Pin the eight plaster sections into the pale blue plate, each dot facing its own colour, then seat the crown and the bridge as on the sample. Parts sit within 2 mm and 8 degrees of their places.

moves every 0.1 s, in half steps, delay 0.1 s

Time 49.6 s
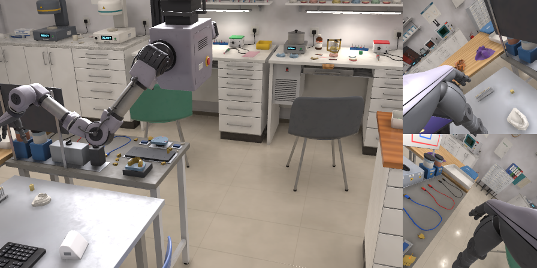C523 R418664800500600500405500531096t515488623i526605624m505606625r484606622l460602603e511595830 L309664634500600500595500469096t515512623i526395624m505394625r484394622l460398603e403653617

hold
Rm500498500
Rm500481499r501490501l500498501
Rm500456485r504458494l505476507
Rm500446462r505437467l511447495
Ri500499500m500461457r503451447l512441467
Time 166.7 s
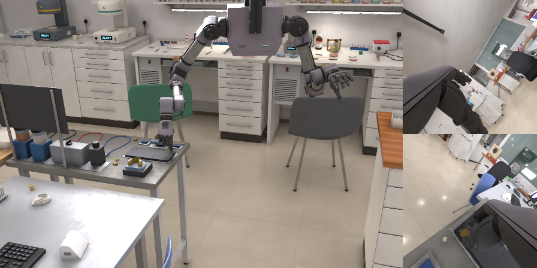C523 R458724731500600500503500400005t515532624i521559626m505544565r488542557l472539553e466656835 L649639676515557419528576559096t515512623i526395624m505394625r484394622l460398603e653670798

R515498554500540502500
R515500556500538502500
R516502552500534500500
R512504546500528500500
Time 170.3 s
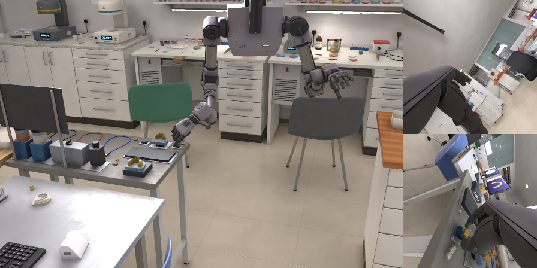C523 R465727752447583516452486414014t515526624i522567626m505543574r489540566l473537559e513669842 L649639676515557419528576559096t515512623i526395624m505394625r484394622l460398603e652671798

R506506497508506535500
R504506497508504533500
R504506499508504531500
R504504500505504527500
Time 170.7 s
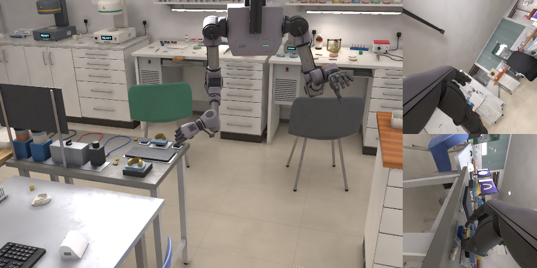C523 R466727751426563524453478414014t515526624i522567626m505543574r489540566l473537559e518671836 L649639676515557419528576559096t515512623i526395624m505394625r484394622l460398603e652671798

R504502499503504521500
R502502498503502510500
R500502500501500504500
hold
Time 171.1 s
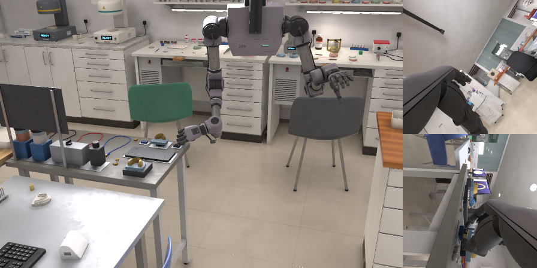C523 R466727751419551527455473415014t515526624i522567626m505543574r489540566l473537559e519673832 L649639676515557419528576559096t515512623i526395624m505394625r484394622l460398603e652671798

hold
Rt500501500i500497500
Rt500505500i500494500
Ri500493499
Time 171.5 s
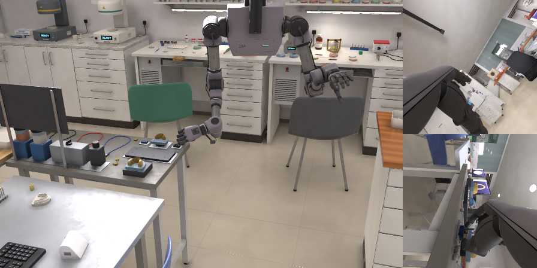C523 R466727751418551527455473415014t515526624i522566626m505543574r489540566l473537559e519672832 L649639676515557419528576559096t515512623i526395624m505394625r484394622l460398603e653671798

Rt500504500i500493499
Rt500504500i500494500
Rt500501500i500499500
R500500500t501504498i500496498m500500498r500500499l500500499
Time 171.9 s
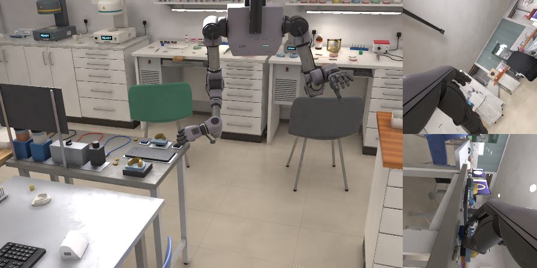C523 R466727751418551527455473415006t515530625i522559626m505543574r489540566l473537559e519672832 L649639676515557419528576559096t515512623i526395624m505394625r484394622l460398603e653671798

Rm500500497r500500497l500500497
R500498500t501507498i500494498m500500497
R500494500t500505500m500500497r500500497l500500498
R500488500m500500497r500501498l500501498
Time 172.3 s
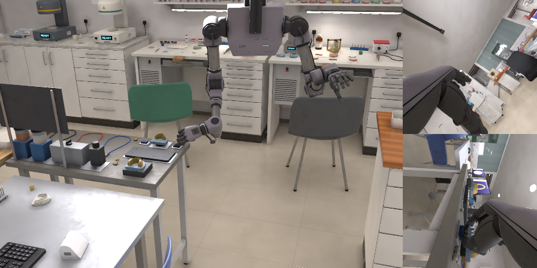C523 R466727751418551527455473415005t515531624i521559625m505543571r489540563l473537557e519672832 L649639676515557419528576559096t515512623i526395624m505394625r484394622l460398603e653671798

R500482500r500501498
R500482500t501506499
R500488500
hold
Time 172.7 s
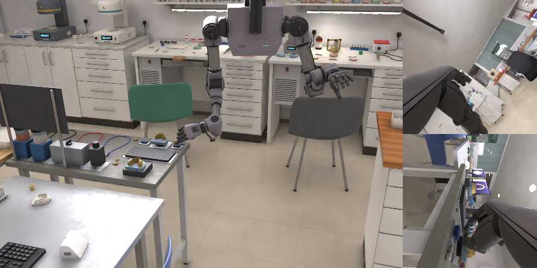C523 R466724751418551527455473415005t514531625i521558625m505544568r489541561l473538555e520672833 L649639676515557419528576559096t515512623i526395624m505394625r484394622l460398603e653671798

hold
hold
R498494502504496497500
R494486501507490491500
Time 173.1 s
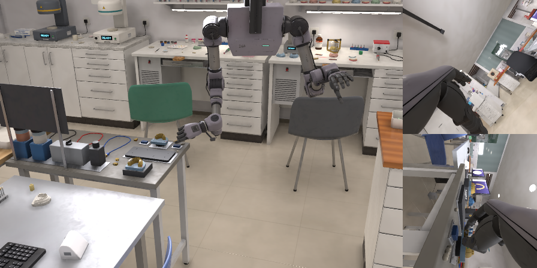C523 R466723751418551527455474415005t514531625i521559625m505543568r488541561l473538555e520672833 L649639676515557419528576559096t515512623i526395624m505394625r484394622l460398603e653671798

R490484503510484483500
R488486502513480477500
R487490504517476476500
R485490504517474474500
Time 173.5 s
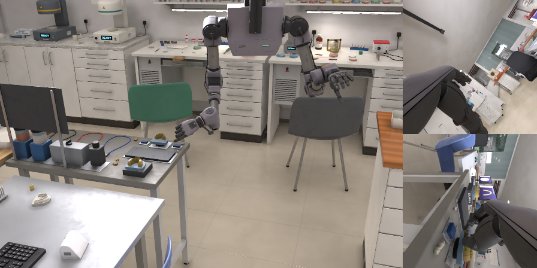C523 R465721752421557523462484409005t514531625i521559625m505543568r488541561l473538555e518670839 L649639676515557419528576559096t515512623i526395624m505394625r484394622l460398603e653671798

R488490502517474474500t502507498
R488490500517474474500i499494498m500500499r500500499l500501499
R488492502517476474500t502508498i499493498m500501498r500501498
R486492502517476474500i499492498m500501498l500501498
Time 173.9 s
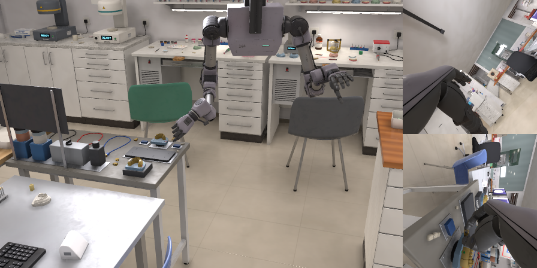C523 R462720752429569517478502402004t515532624i521559625m505543568r488541560l473539555e511668845 L649639676515557419528576559096t515512623i526395624m505394625r484394622l460398603e653671798

R486492502517476474500m500501498r500501498
R488492502517476474500
R488492500517474474500m500500499l500500499
R488494500517474474500
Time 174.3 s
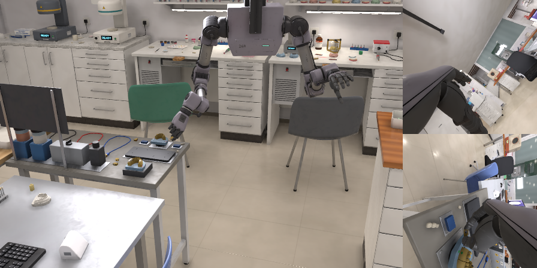C523 R460718752441580514499517402005t515532624i521559626m505545565r488542558l472540553e498665848 L649639676515557419528576559096t515512623i526395624m505394625r484394622l460398603e653671798

R488494500518476472500
R488494500518476472500
R486494500518476472500
R486494502518476472500
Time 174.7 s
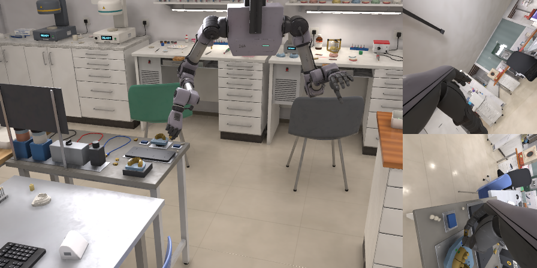C523 R458717752454588515522527406005t515532624i521559626m505545565r488542558l472539552e477657847 L649639676515557419528576559096t515512623i526395624m505394625r484394622l460398603e653671798

R486494500518476472500
R486494500518476472500
R488496499518476472500
R486496500518476472500
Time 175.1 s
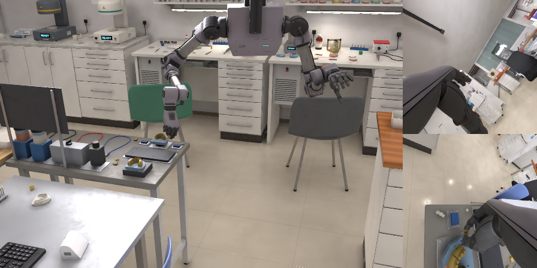C523 R456717753468593520543533416005t515532624i521559626m505545565r488542558l472539552e455643842 L649639676515557419528576559096t515512623i526395624m505394625r484394622l460398603e653671798

R486496498517476474500
R486496498517476474500
R486498498518476472500
R486498498518476472500
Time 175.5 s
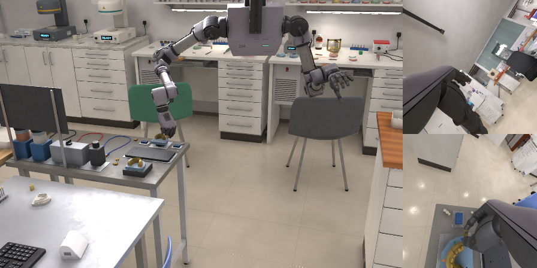C523 R454716753479594526561533428005t515532624i521559626m505545565r488542558l472539552e444633832 L649639676515557419528576559096t515512623i526395624m505394625r484394622l460398603e652671798

R486496498517478474500
R488496499517476474500
R486498498517476474500
R488500499517476474500
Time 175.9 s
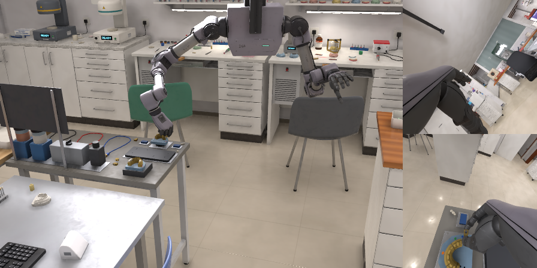C523 R451715753492593535578528444005t515532624i521559626m505545565r488542558l472539552e444636823 L649639676515557419528576559096t515512623i526395624m505394625r484394622l460398603e652671798

R486502498519476474500
R488502500517476476500
R490504501515480480500
R492508501512484485500
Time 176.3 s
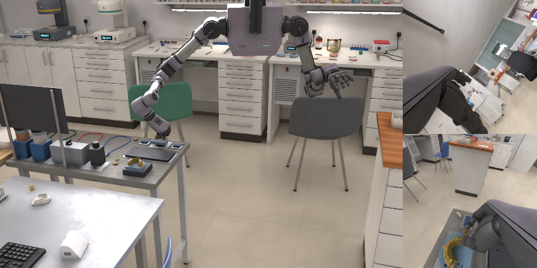C523 R449715754503589546591516463005t515532624i521559626m505545565r488542558l472539552e450645811 L649639676515557419528576559096t515512623i526395624m505394625r484394622l460398603e652671798

R494516499507492491500
R498520500
R498514502t502505499i499494498
R500506500m500500501r500499501l500500501
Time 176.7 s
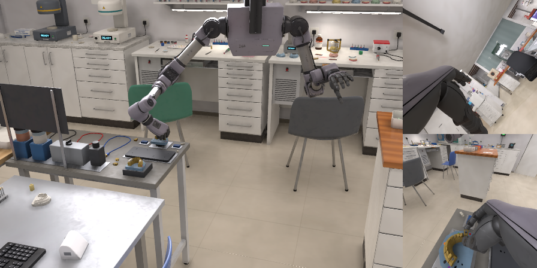C523 R448718754506587550594512468005t515532624i521559626m505545565r488542558l472539552e455650803 L649639676515557419528576559096t515512623i526395624m505394625r484394622l460398603e652671798

Ri499495498m500499502r500499502l500499502
hold
Rm500500502
R498504502502498500500
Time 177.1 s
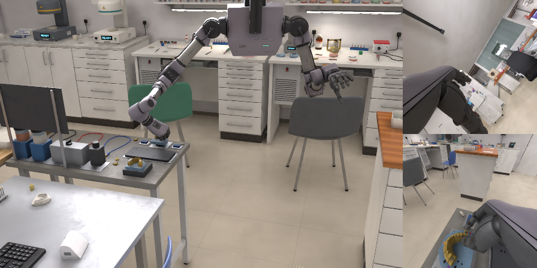C523 R448719754505587550594513468005t515531625i521559626m505544567r488541559l473539554e455650803 L649639676515557419528576559096t515512623i526395624m505394625r484394622l460398603e653671798

R498506502
R500508500
R500506500500498500500
R500504500
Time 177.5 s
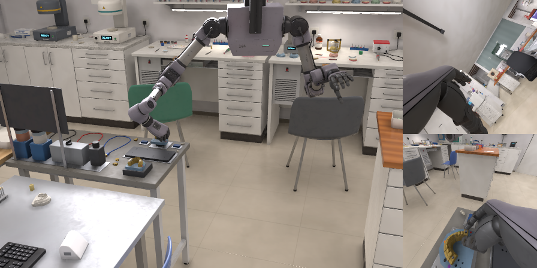C523 R448720754505586551594513469005t515531625i521559626m505544568r488541559l473539554e456651802 L649639676515557419528576559096t515512623i526395624m505394625r484394622l460398603e653671798

hold
hold
R500502500
R500506500
R500508500
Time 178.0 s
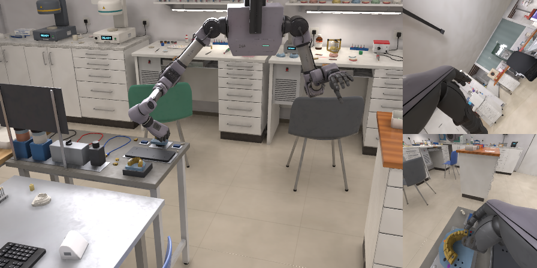C523 R448720754504586551594513470005t515531625i521559626m505544568r488541559l473539554e457651801 L649639676515557419528576559096t515512623i526395624m505394625r484394622l460398603e653671798

R500506500
R500506500
R500506500
hold
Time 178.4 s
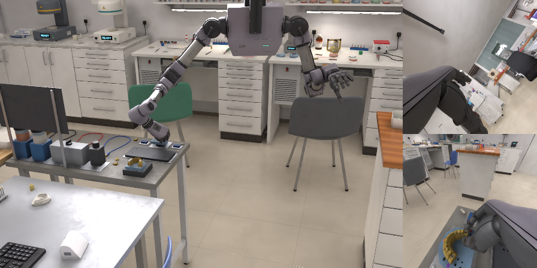C523 R448722754505586551594513470005t515531625i521559626m505544568r488541559l473539554e457652801 L649639676515557419528576559096t515512623i526395624m505394625r484394622l460398603e653671798

R500502500
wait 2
Rt500503499i500497499
Rt499500500i500500501
Rt500499500i500501500
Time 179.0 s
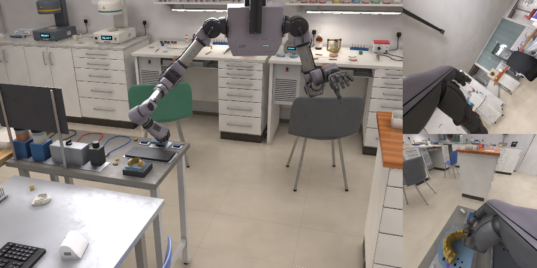C523 R448722754504586551594513470005t515531625i521559626m505544568r488541559l473539554e458652800 L649639676515557419528576559096t515512623i526395624m505394625r484394622l460398603e653671798

hold
Rt500499500i500502500
Rt500499500i500502500
Rt501495500i501507500
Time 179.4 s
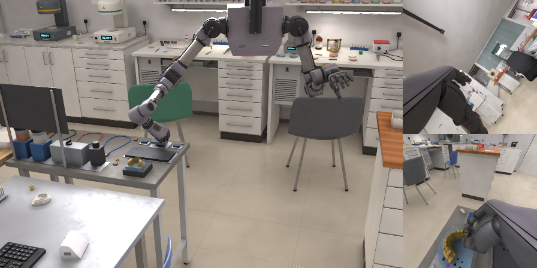C523 R448722754504586551594513470007t515530625i522560625m505544568r488541559l473539554e458652800 L649639676515557419528576559096t515512623i526395624m505394625r484394622l460398603e653671798

Rt500497500i501508500m500499503r500499503l500499503
Ri501508500m500499505r500499505l500499504
Rt500501500i501506501r500499505l500499504
Rt500501500m500500503
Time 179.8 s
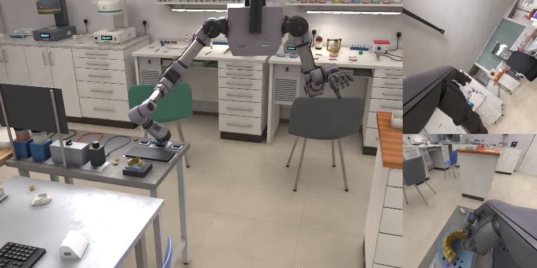C523 R448722754504586551594513470014t515526625i522567625m505543572r489540563l473538557e458652800 L649639676515557419528576559096t515512623i526395624m505394625r484394622l460398603e653671798

Ri500499500r500500502
Ri500497500l500500501
hold
Rt499501499
R500496500
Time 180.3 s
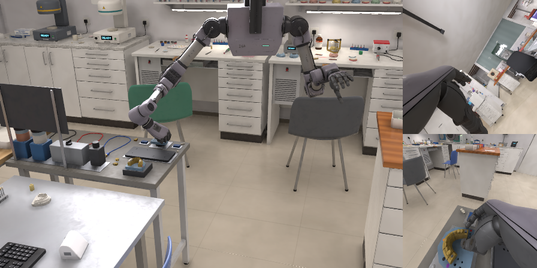C523 R448722754504586551594513470013t516527625i522566626m505543574r489540566l473537559e458652800 L649639676515557419528576559096t515512623i526395624m505394625r484394622l460398603e653671798

R500486500
R500474500
R500468500t500499500
R498466500
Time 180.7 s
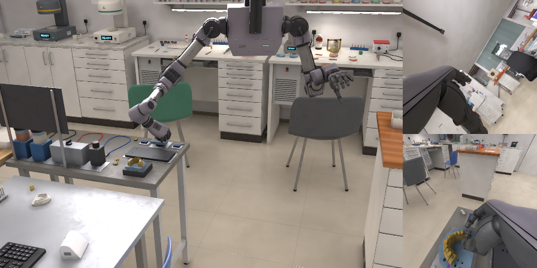C523 R448720754504586551594513470012t515528624i522566626m505543574r489540566l473537559e456651802 L649639676515557419528576559096t515512623i526395624m505394625r484394622l460398603e653671798

R500468500
R500476500
R500488500
hold
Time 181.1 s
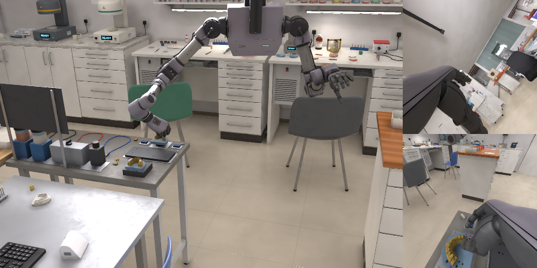C523 R448714754504586550594513470013t515527624i522566626m505543574r489540566l473537559e453648805 L649639676515557419528576559096t515512623i526395624m505394625r484394622l460398603e653671798

hold
hold
B495499500
B484497500
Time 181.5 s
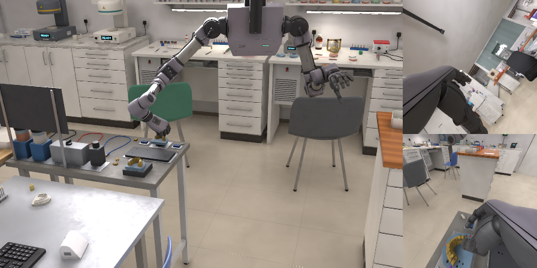C523 R448713754504586550594513470013t515527624i522566626m505543574r489540566l473537559e452648805 L649639676515557419528576559096t515512623i526395624m505394625r484394622l460398603e653671798

B468493500
B454490500
B448488500
B451489500
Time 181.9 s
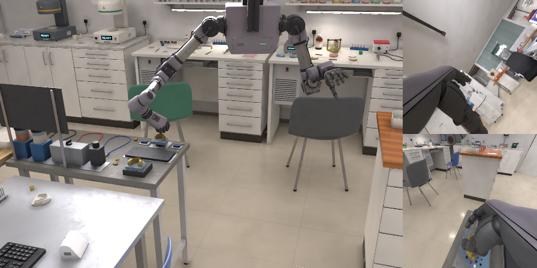C523 R445713768504586551594513470013t515527624i522566626m505543574r489540566l473537559e451648816 L647639690515557419528576559096t515512623i526395624m505394625r484394622l460398603e651671809

B462491500
B480495500
hold
hold
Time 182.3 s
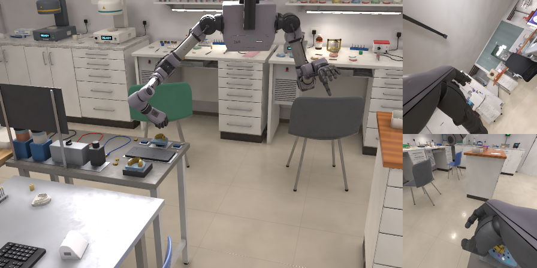C523 R443713782504586551594513470013t515527624i522566626m505543574r489540566l473537559e448648832 L644639704515557419528576559096t515512623i526395624m505394625r484394622l460398603e648671825

hold
hold
hold
hold
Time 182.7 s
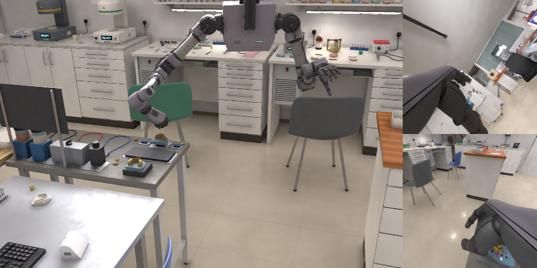C523 R443713781504586551594513470013t515527624i522566626m505543574r489540566l473537559e448648832 L644639703515557419528576559096t515512623i526395624m505394625r484394622l460398603e648671825

R486496498496504501500i500501500
R470496496492508503500
R450502496485514506500
R442510495479518505500
R438516494475520507500
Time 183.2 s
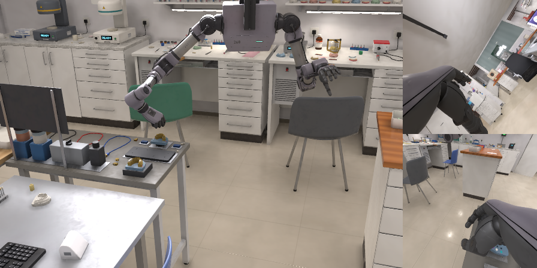C523 R438713780505589545592513464013t515527624i522567626m505543574r489540566l473537559e444644833 L644639703515557419528576559096t515512623i526395624m505394625r484394622l460398603e648671825

R436518494473522509500
R436518494473524509500
R438518496473524509500
R440518495473524509500
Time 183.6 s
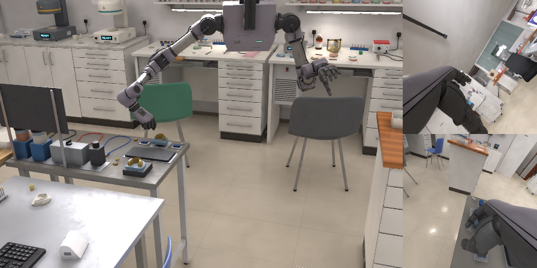C523 R425716779506596528585510448013t515527624i522567626m505543574r489540566l473537559e439638837 L644639703515557419528576559096t515512623i526395624m505394625r484394622l460398603e648670825

R440520497472524511500
R440520495475522509500
R444520495477520507500
R456524495481514506500
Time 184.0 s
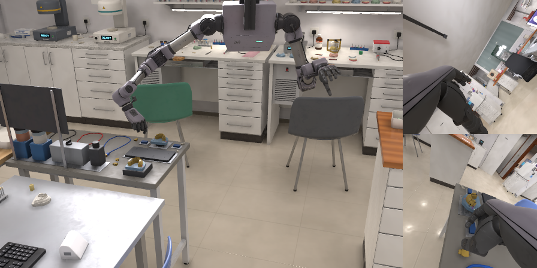C523 R414720777504599511576505435013t515527624i522567626m505543574r489540566l473537559e437634840 L644639703515557419528576559096t515512623i526395624m505394625r484394622l460398603e648671825

R470524498489510505500
R484516498
R494506497498502502500
hold
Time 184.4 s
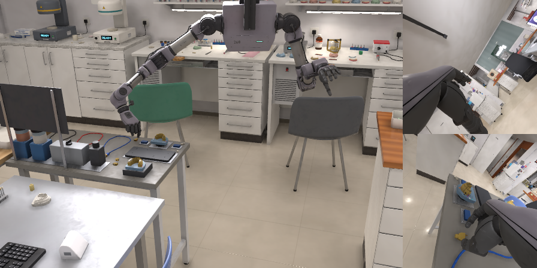C523 R405725776501600500569499428013t515527624i522567626m505543574r489540566l473537559e438636836 L644639703515557419528576559096t515512623i526395624m505394625r484394622l460398603e648671825

hold
R500504502500492500500
R500508502500484500500
R504512502500480500500
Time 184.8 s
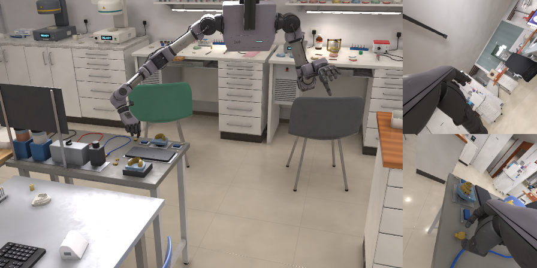C523 R405725776501600500570499429013t515527624i522567626m505543574r489540566l473537559e439637835 L644639703515557419528576559096t515512623i526395624m505394625r484394622l460398603e648671825

R504512502500480500500
R501514504502484500500
R502514500502490500500
R500514500
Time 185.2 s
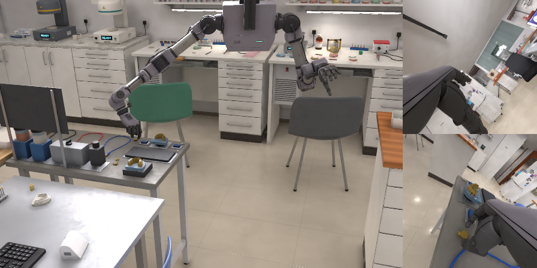C523 R406728776501600499579499439013t515527624i522567626m505543574r489540566l473537559e441639827 L644639703515557419528576559096t515512623i526395624m505394625r484394622l460398603e648671825

R500514500500498500500
hold
hold
Rt500499500
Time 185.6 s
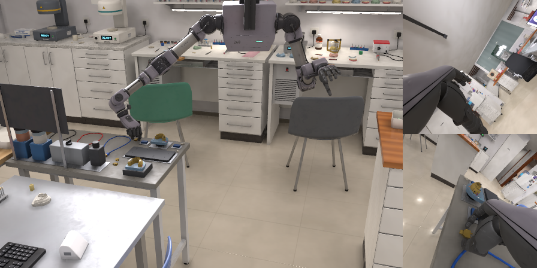C523 R406730776501600499580499441013t515527624i522567626m505543574r489540566l473537559e443640821 L644639703515557419528576559096t515512623i526395624m505394625r484394622l460398603e648671825

hold
hold
R502504500t501499501
hold
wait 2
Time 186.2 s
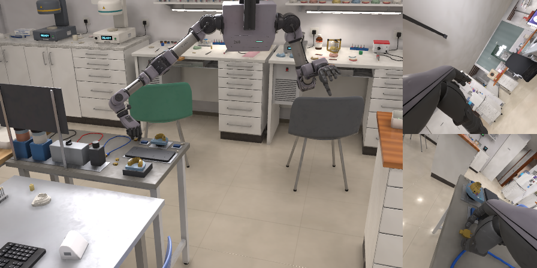C523 R405730776501600500580499441013t515527624i522567626m505543574r489540566l473537559e443640821 L644639703515557419528576559096t515512623i526395624m505394625r484394622l460398603e648671825

Rt500502500i500498500
Rt499505500i499495500
hold
Rt499505500i499494500
Rt500506500i500494500
